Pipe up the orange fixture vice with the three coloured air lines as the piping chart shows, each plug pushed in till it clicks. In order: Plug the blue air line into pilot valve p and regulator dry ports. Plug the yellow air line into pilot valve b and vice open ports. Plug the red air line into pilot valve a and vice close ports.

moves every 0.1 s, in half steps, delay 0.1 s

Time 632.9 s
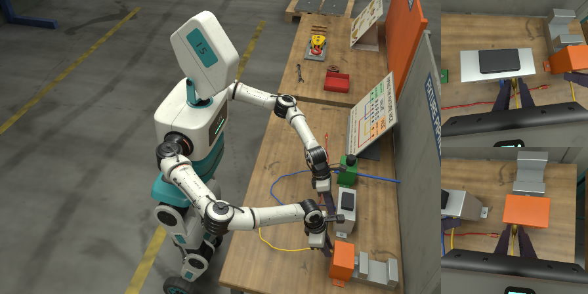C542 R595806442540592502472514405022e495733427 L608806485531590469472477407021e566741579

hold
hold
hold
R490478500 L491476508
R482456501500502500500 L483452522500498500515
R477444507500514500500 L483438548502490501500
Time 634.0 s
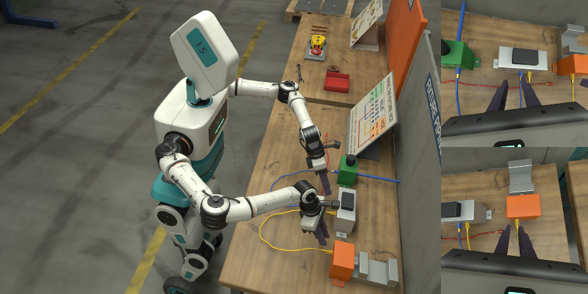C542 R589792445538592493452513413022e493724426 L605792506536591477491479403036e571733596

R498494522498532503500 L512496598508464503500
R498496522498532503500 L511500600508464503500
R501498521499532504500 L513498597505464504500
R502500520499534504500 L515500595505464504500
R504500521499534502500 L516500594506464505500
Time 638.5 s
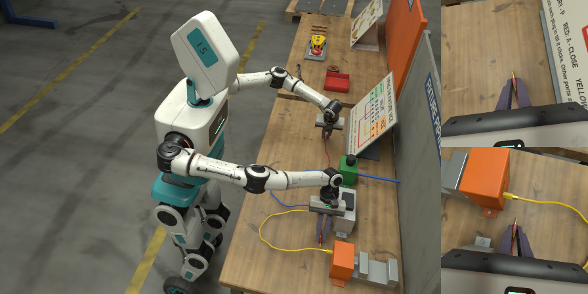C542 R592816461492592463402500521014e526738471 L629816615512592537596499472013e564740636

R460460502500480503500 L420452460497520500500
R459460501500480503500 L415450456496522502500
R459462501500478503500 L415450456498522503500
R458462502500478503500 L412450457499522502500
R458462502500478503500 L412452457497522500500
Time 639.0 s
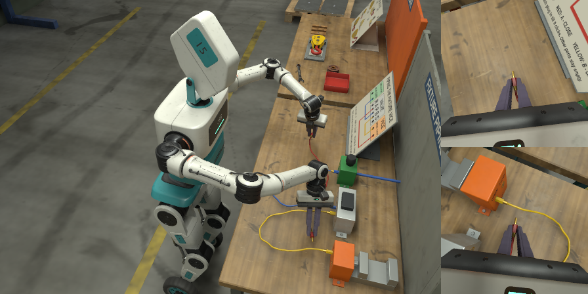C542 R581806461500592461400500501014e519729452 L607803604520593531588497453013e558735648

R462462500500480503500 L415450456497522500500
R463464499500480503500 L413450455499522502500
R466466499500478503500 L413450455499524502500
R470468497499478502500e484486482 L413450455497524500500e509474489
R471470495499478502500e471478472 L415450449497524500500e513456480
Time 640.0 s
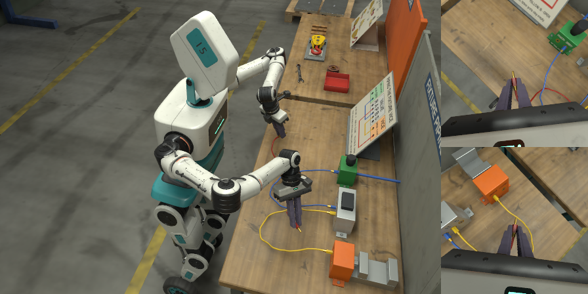C542 R564788458515592464410498457014e501716433 L565779574534593513554492416013e562717639

R499484469499466502500 L522500398496534499500
R506490467499468502500 L540508397496534499500
R514498465500470503500 L552516401494532498500
R519502466499472502500 L558518403495530496500
R521506466500472500500 L559520404495530496500e511512450
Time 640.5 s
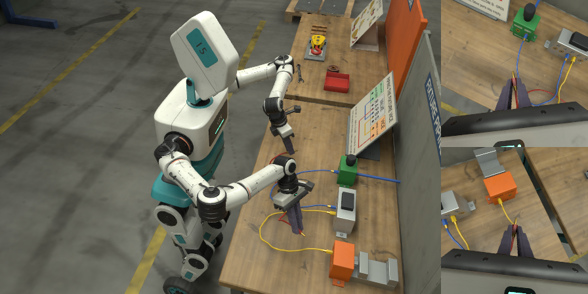C542 R566785449524592470427496431014e490715425 L574780546536593500526490404013e568716621

R524510466500474500500 L559520404495530496500e510520452
R524514466500476500500 L558520406495530496500e508526451
R525518468500476500500 L558524406494528498500
R525522468500476500500 L560532410494530498500
R527528468497474500500 L558542416495530496500
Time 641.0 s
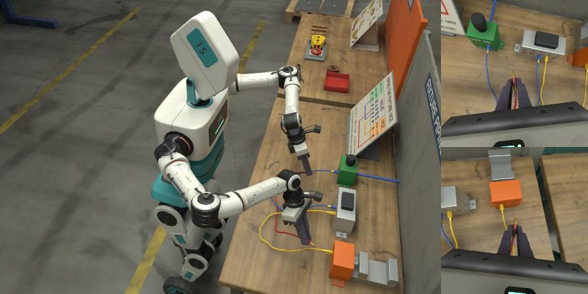C542 R572789440530592477446496416014e486719422 L590787520535593487499487401013e571722606

R532542469497472500500 L554554428495530496500
R536556470500470500500 L549564444495528496500
R533562477500474500500 L538566464495522496500
R525556487500480500500 L529558479497516498500
R514536495 L516538492498510499500
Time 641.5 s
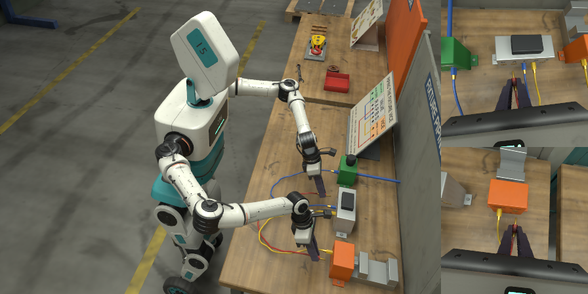C542 R581803433534593484469495405014e487725422 L602803505533591476475484405013e571732596

R506516499 L508518499
R502504501498500499500
hold
R500500500 L500500500
hold
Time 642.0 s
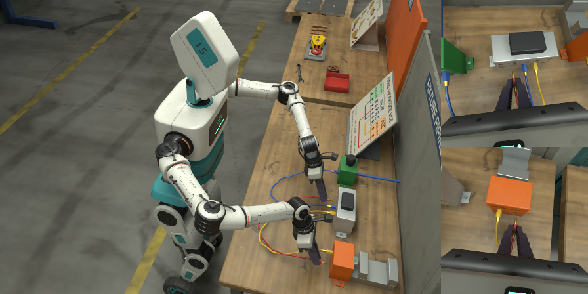C542 R582806433535592485471495404014e488728423 L604806504532591475472484405013e571735595

R503500500 L501500498
R511498499 L511498493
R520498498 L520498488
R518500496 L519500489
R512500497 L512500494
R510498497 L510500497498500499500
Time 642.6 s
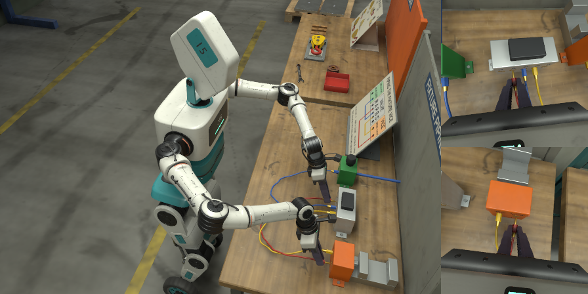C542 R586806432535592485471495404014e491728424 L607806502532591475472484405013e570735592

R510498497 L508500499
R507500498 L506500499
hold
hold
hold
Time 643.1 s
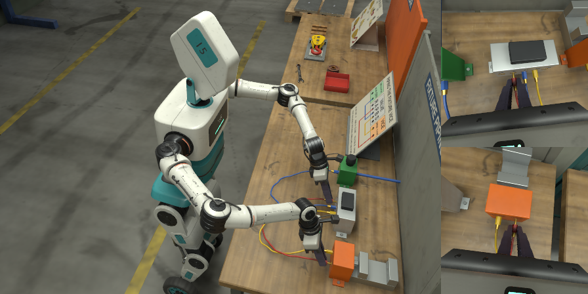C542 R587806431535592485471495404014e492728425 L609806502532591474472483406013e570735592

hold
hold
R500496500
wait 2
R510498497 L510498497
R519498495 L519498495
R525496491 L526500492
R530498491 L530500491
R530498491 L530500491
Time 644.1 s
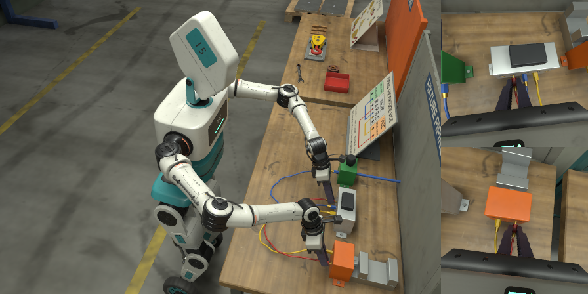C542 R589806431534593485471495404014e494729426 L611806501531592475472484405013e570736590

R534498489 L536500490
R533498490 L534500489
L523498493
R514496495 L516498495
R506496499 L507498498
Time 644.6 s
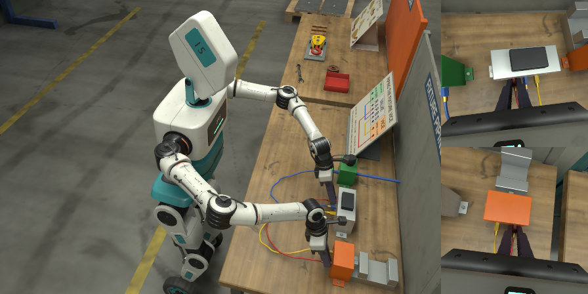C542 R591806430532594485471495404014e497730429 L612806501530592476472484405013e569736588

R500496500 L500498500
R494496501 L496498502
R493496502 L496498502
hold
hold
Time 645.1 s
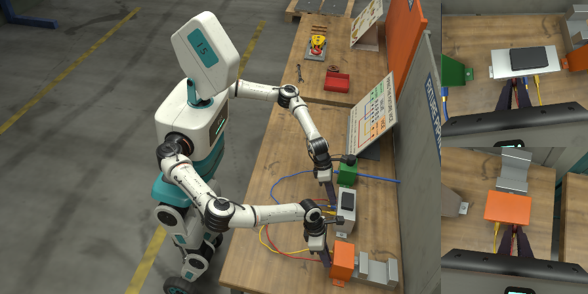C542 R591806430535592485471495404014e495729426 L612806501532591474472483406013e570736590

R499496502 L499498502
R503496500500500500510 L503498500500500500510
R503496500500500500508 L503498500500500500508
hold
hold
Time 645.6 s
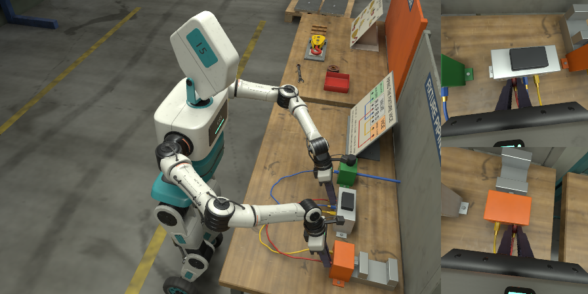C542 R591806430535592485472495404014e495729427 L612806501532591474472483406017e570736590

R497498500 L499496502
R490480503 L492476507
R481456508500500500540e480470490 L483454512500500500540
R472430513500500500540 L475432519500500500540
R466416514500500500540 L469416524500500500540
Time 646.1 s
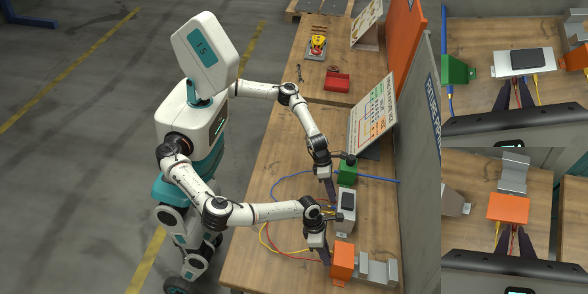C542 R590801431536592485472495404022e493726426 L611801502532591474472483406021e570733592

R466410514502500501540 L468412525502500501540
R466414514500500503540 L469416524502500501540
R473430512500500503534 L475430519502500501532
R480448510 L482448514
R489472504 L491472508
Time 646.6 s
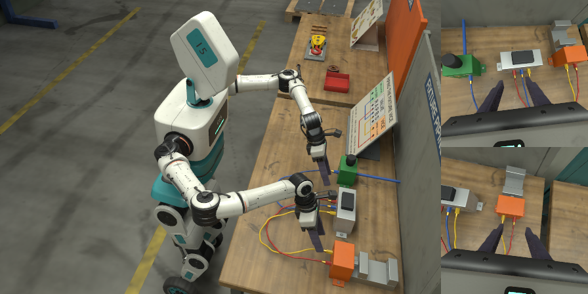C542 R581778435536592485472495404062e485716423 L603779508533591474472483406061e571722600

R496492502500500500500
hold
hold
hold
hold
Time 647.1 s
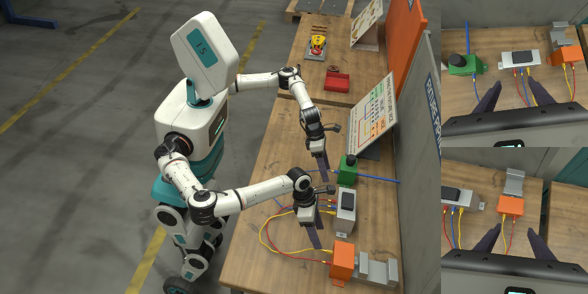C542 R579774435535592485472495404075e484715422 L602775509532591475472484405075e570720601

hold
hold
R500502500
hold
hold
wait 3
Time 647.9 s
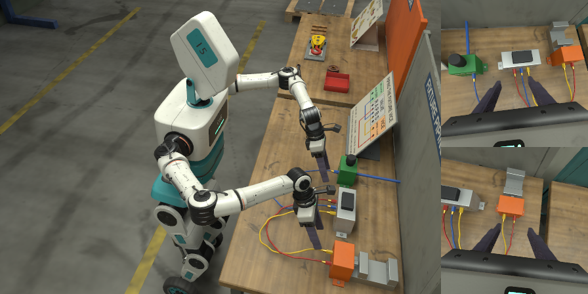C542 R579775435535592485472495404075e484715422 L602775509532591475472484405075e570720601

hold
hold
hold
hold
hold
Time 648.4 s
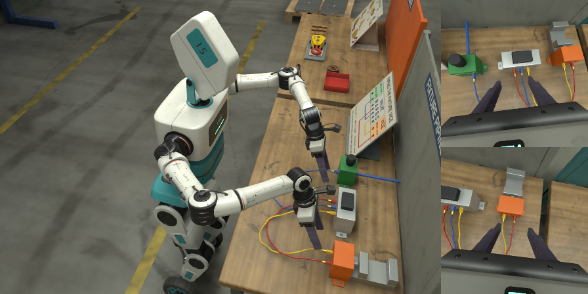C542 R579775435535592485472495404075e484715422 L602775509532591475472484405075e570720601

done
